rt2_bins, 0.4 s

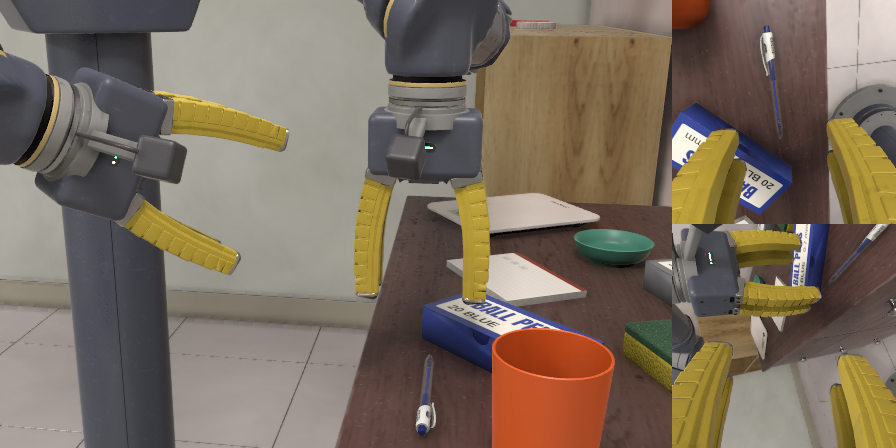R 633 -56 177, -14 90 -42, -2 -43 -90, 81. L 683 86 88, 1 0 -100, -64 -77 -1, 69. Camera 1186 -304 327, -82 50 -28, 51 86 0

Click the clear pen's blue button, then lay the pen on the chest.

0 128 128 128 128 128 128 69 120 130 146 128 128 128 71
